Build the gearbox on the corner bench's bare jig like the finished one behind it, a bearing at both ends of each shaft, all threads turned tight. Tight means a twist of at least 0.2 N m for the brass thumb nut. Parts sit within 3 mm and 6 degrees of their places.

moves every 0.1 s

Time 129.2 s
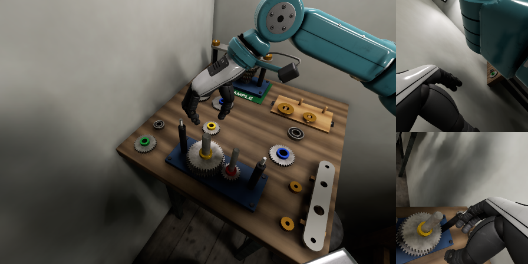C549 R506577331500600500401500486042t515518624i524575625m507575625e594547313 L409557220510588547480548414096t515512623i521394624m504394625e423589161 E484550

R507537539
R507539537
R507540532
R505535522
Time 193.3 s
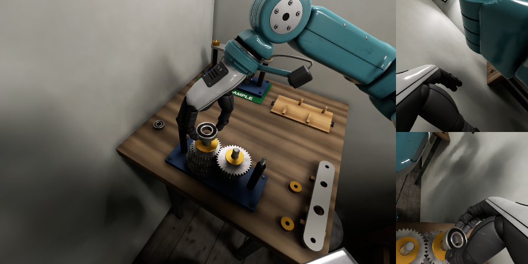C549 R503571315500600500405500469038t515519624i524572625m507572625e591549314 L409557220510588547480548414096t515512623i521394624m504394625e423589162 E484550

hold
R500505499
R500509499
R500511500
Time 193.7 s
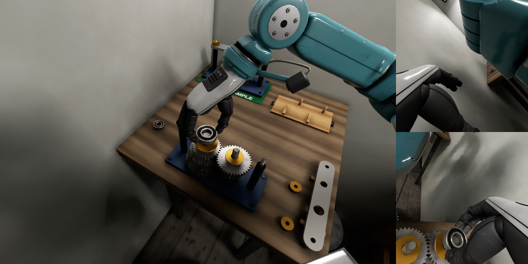C549 R503574315500600500405500469038t515519624i524572625m507572625e591550314 L409557220510588547480548414096t515512623i521394624m504394625e423589162 E484550

R500511500
R500511500
R500511500
hold
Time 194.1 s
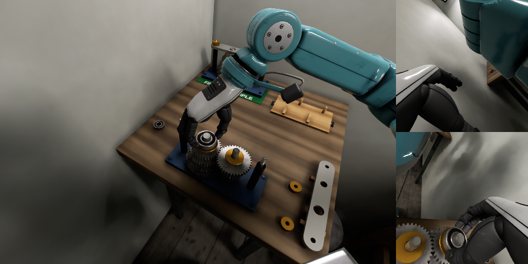C549 R503579315500600500405500469038t515519624i524572625m507572625e592552313 L409557220510588547480548414096t515512623i521394624m504394625e423589162 E484550

R501502500
hold
hold
Rt502516497i499493499m499492498
R500499500t501505499i500498499m500497499
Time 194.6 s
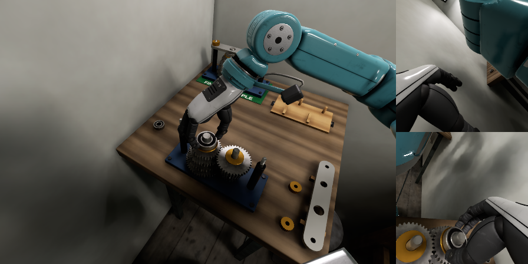C549 R504579315500600500405500469038t515519624i524572625m507572625e592552313 L409557220510588547480548414096t515512623i521394624m504394625e423589162 E484550

Rt500499500i500501500m500501500
R499496500t499499500i500501500
R499485500t499498500i500502500m500502500
R497474502t500498500i500502500m500502500
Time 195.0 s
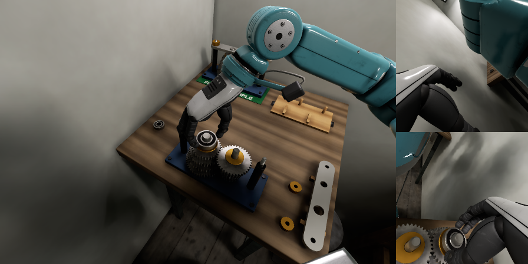C549 R503578315500600500405500469042t515517624i524574625m507574625e592551313 L409557220510588547480548414096t515512623i521394624m504394625e423589162 E484550

R487469513t500495500i500506500m500506500
R476474524i500507500m500506500
R468493531m500505500
R465513534t500499500e464501511
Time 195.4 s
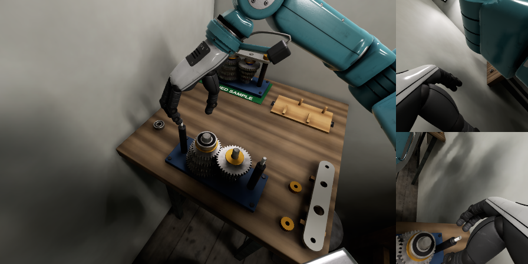C549 R495567324500600500405500469053t515512624i524581625m507580625e580547319 L409557220510588547480548414096t515512623i521394624m504394625e423589162 E484550

R467529533e468508507
R469536531e469512504
R471540529e469515502
R471541529e467514501
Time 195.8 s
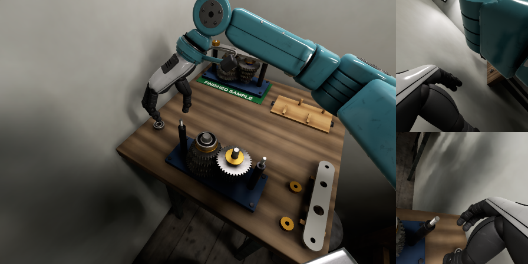C549 R481580337500600499405500469054t515512624i524581625m507581625e566551321 L409557220510588547480548414096t515512623i521394624m504394625e423589162 E484550

R472543528
R473541527
R479535521
R486527514
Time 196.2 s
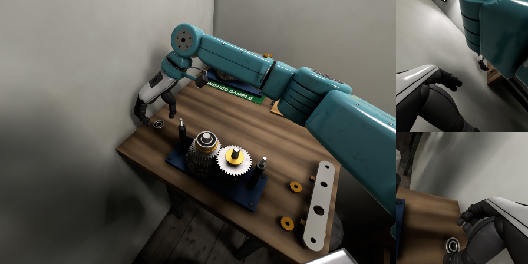C549 R470597348500600499405500469054t515512624i524581625m507581625e551556320 L409557220510588547480548414096t515512623i521394624m504394625e423589161 E484550

R493516507
hold
hold
hold
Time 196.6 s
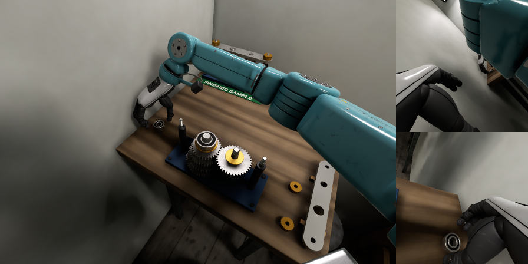C549 R468601350500600500405500469054t515512624i524581625m507581625e548557320 L409557220510588547480548414096t515512623i521394624m504394625e423589162 E484550

R500504501t500504500i499497500m500497500
R500507501t500506500i499495500m500495500
R500509501i500495500m500495500
R500507501t500505500i500495500m500495500
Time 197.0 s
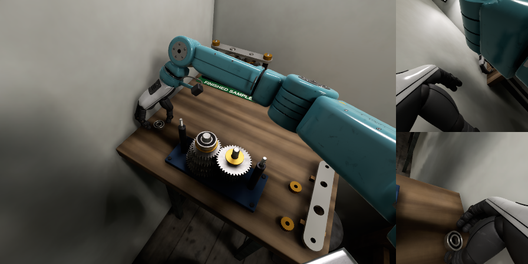C549 R468603350500600500405500469045t515517624i524577625m507577625e548558319 L409557220510588547480548414096t515512623i521394624m504394625e423589162 E484550

R500504500t500504500i500495500m500495500
R500502500t500504500i500495500m500495500
Rt500504500i500495500m500495500
R500500500t500504500i500496500m500495500
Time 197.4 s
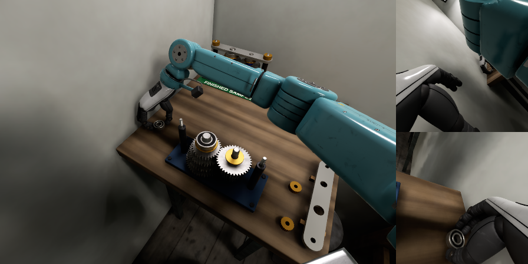C549 R468604350500600500405500469035t515521625i524571625m507571625e547559319 L409557220510588547480548414096t515512623i521394624m504394625e423589162 E484550

Rt500504500i500496500m500495500
Rt500505500i500496500m500495500
Rt500500499i500495500m500495500
Rt500504499i500499500m500498499
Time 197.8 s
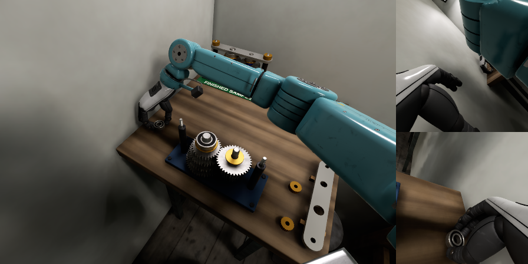C549 R468604350500600500405500469029t515523625i524567626m507566626e547559319 L409557220510588547480548414096t515512623i521394624m504394625e423589162 E484550

Rt501513497i499496499m500496498
Rt502521495i499494498m499494497
R500499500t502521495i499492498m499492497
R502492498i499490497m499490496
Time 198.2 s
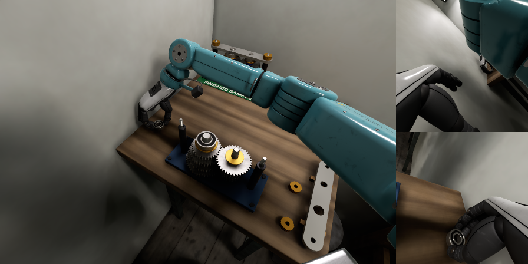C549 R468604350500600500405500469026t516526624i524568625m506566625e547559319 L409557220510588547480548414096t515512623i521394624m504394625e423589162 E484550

R506483494500501500500
R515478487500503500500
R523478481500505500500t501519495e538495503
R522485482499505500500e535496501
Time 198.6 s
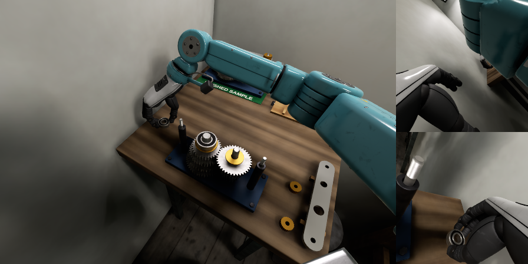C549 R475595344500600501403500474025t516526624i524567625m506566625e558557320 L409557220510588547480548415096t515512623i521394624m504394625e423589162 E484550

R515493486499503500500
R507499492
hold
hold
R500500500
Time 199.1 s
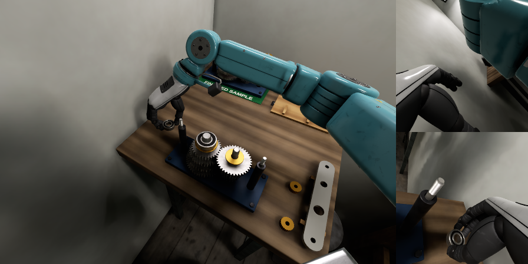C549 R478594341500600500403500476025t516526624i524567625m506566625e564557320 L409557220510588547480548414096t515512623i521394624m504394625e423589162 E484550

hold
R500497500 L500498500
R500492500e498498497 L500494499e500494498
R500487500e496495494 L500489499e500489497
R500483499501500500500e495490493 L500484499e500485497
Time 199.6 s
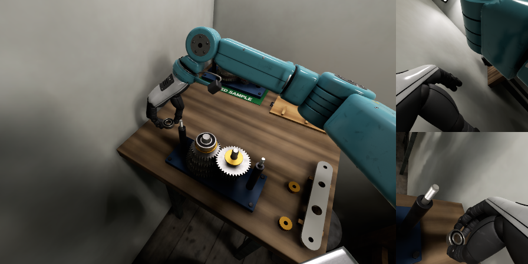C549 R478593342500600500403500476025t516526624i524567625m506566625e563557319 L409556220510588547480548414096t515512623i521394624m504394625e423588161 E484550

R500481500e495485492 L500481499e499482496
R500477500e495481492 L500477500e497478495
R500474500e495479493 L500474500e495476494
R500473500e495479493 L501473500501500500500e494476494
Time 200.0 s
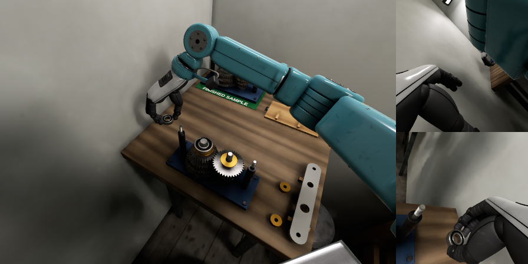C549 R477593346500600501403500476025t516526624i524567625m506566625e560560321 L408556224510588547480548414096t515512623i521394624m504394625e420589163 E484550

R500477500e495480494 L500477500e496479496
R500479500e496481494 L500479500e497480497
R500479500e496480494 L500479500e497480497
R500480500e496480494 L500480500e498480498
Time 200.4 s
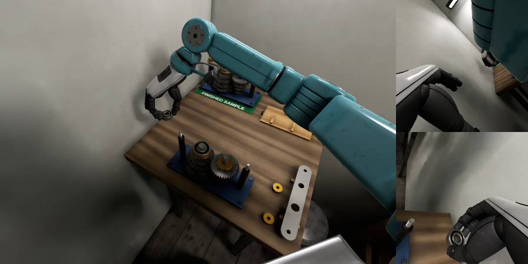C549 R476592349500600501403500476025t516526624i524567625m506566625e557559321 L407555227511587548480549415096t515512623i521394624m504394625e417587165 E484550

R500480500t500519494i498490497e496480494 L500480500e497480498
R500480500e497480494 L500480499e497480498
R500481500e497480495 L499480498e498481499
R500479500e496479495 L500478498e498480499
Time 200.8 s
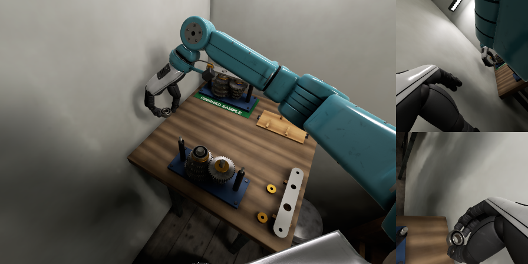C549 R475593352500600501403500476025t514526624i524567625m506566625e554560322 L406555230510587548480549415096t515512623i521394624m504394625e415589167 E484550

R500477500e496478495 L501476497501500500500e499479498
R500478500e496479495 L501478496502500501500e501481498
R500481500e496481495 L501480496e501483499
R500480500e496480495 L501478497501500500500e500481498
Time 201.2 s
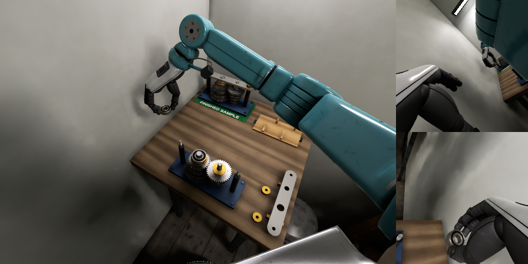C549 R475592355500600501403500476025t514526624i524567625m506566625e552560322 L406555231510587549480550416096t515512623i521394624m504394625e414589169 E484550

R500479500e496478495 L501476497501500500500e500479498
R500478500e496477495 L501477496502500500500e501480499
R500479500e496478496 L501478497e501481499
R500480500e496479496 L501479498501500501500e501481498
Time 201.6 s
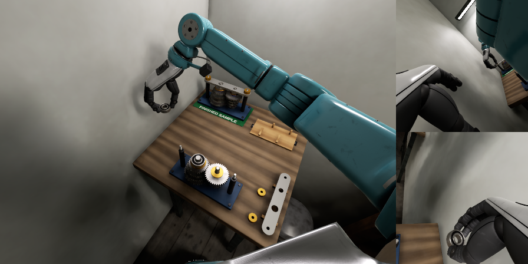C549 R474593357500600501403500476025t514526624i524567625m506566625e550560322 L405554232510586551480552417096t515512623i521394624m504394625e414589170 E484550

R500480500e496479496 L501478498501500501500e500480498
R500479500e496479496 L500478497e500480499
R500478500e496479496 L500477497501500500500e500479499
R500478500e495479496 L501477497e500479499
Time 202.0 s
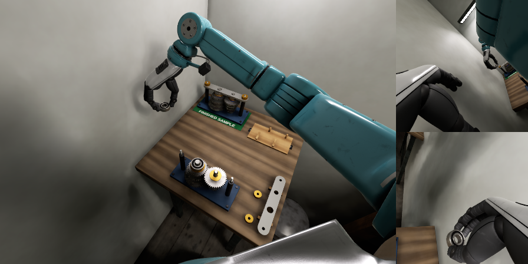C549 R473593359500600501403500476025t514526624i524567625m506566625e547560322 L405554233509585552480552417096t515512623i521394624m504394625e413590172 E484550

R500479500e495479496 L501478498501500500500e501480499
R500481500e496480496 L501480498e503481500
R500486500e496482496 L500484499e506484501
R500490500e496488497 L500489499e504489501
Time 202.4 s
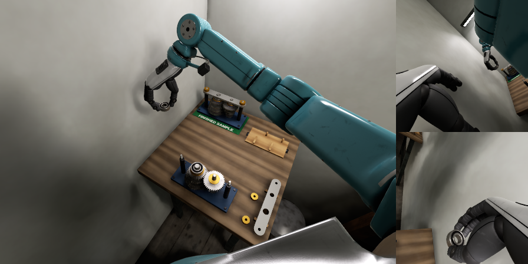C549 R473595361500600501403500476025t514526624i524567625m506566625e545562322 L405555234509584553479553418096t515512623i521394624m504394625e414592173 E484550

R499494500e496495498 L500493499e501494500
L500497500e499498500
R500498501 Le499500500
Rm501491497
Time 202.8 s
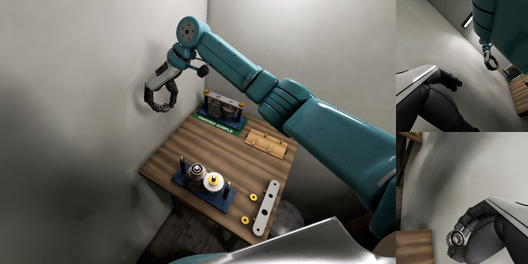C549 R473596361500600501403500476025t514526624i524567625m506566625e544563322 L405556234509584553480553418096t515512623i521394624m504394625e414593174 E484550

hold
R500499500499500500500
R502502498
R509507492500502500500
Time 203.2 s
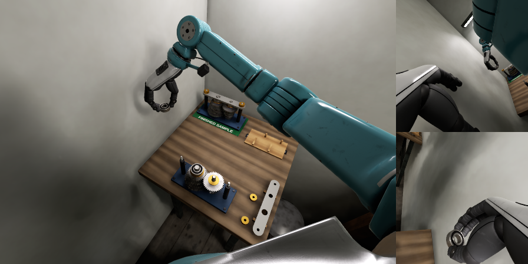C549 R473596361500600500403500476026t514526624i524567625m507566625e545563322 L405556234509584553480553418096t515512623i521394624m504394625e414593174 E484550

R518515485500503500500
R525524477500505500500
R530531473500506500500
R532534472499506500500
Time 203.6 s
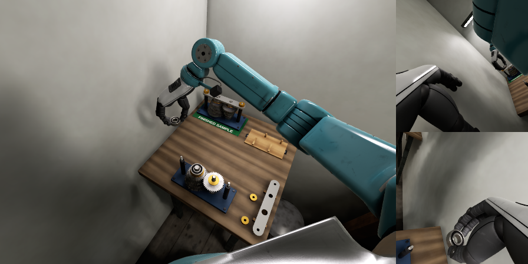C549 R483605352500600500402500482026t514526624i524567625m507566625e559575317 L405555234509584553480553418096t515512623i521394624m504394625e414593174 E484550

R531535472499506500500t503519495
R531535472500506500500
R531534472500506500500
R532534472499506500500
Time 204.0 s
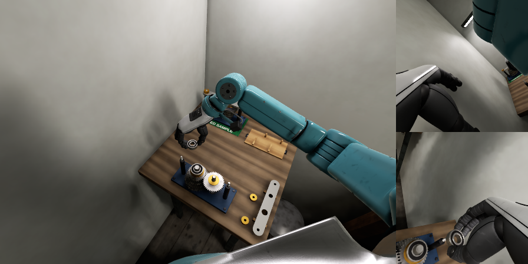C549 R495619342500600500400500490026t515525624i524567625m507566625e578586306 L405555234509584553480553418096t515512623i521394624m504394625e414593174 E484550

R531534472499506500500
R531535472499507500500
R528533475499506500500
R521527481500504500500
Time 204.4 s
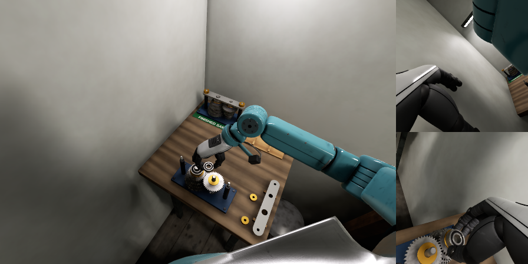C549 R509635328500600499400500501026t515525624i524567625m507566625e593590293 L405555234509584553479553418096t515512623i521394624m504394625e414593174 E484550

R512519489500502500500
R505510495
hold
R500500500
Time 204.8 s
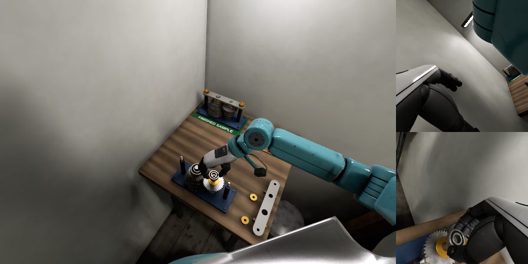C549 R512640325500600499400500503026t515525624i524567625m507566625e596591289 L405555234509584553480553418096t515512623i521394624m504394625e414593174 E484550

hold
R501501501
R502505502
R502509502
R501511500
